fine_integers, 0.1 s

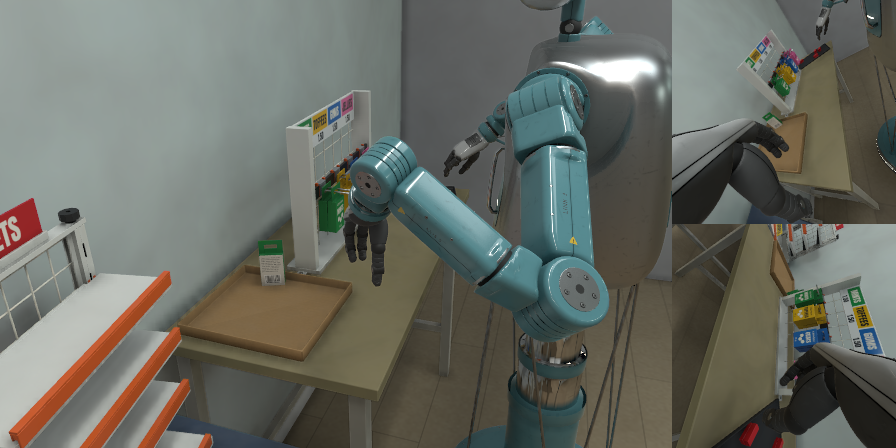R 358 -439 151, 44 -28 -85, 59 80 4, 24, tips 15 20 124, 15 74 126, 6 43 74. L 274 411 273, 0 0 -100, -71 71 0, 70, tips 15 -4 125, 24 -89 126, 7 -90 126. Base. Camera -54 1151 703, 42 -81 -40, -90 -44 -4
35842,-43889,15116,8291,24711,-1827,2423,1516,1954,12447,1510,7412,12565,609,4341,7415,27361,41096,27275,-11981,29018,-7,6978,1500,-439,12456,2390,-8877,12562,674,-8958,12566,0,0,0

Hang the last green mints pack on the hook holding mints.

35790,-43829,15184,8285,24692,-1831,2426,1568,1907,12444,1510,7423,12558,602,4335,7419,27303,41145,27263,-11979,29024,3,6999,1514,-476,12454,2386,-8915,12561,670,-8997,12567,-2234,4244,1237
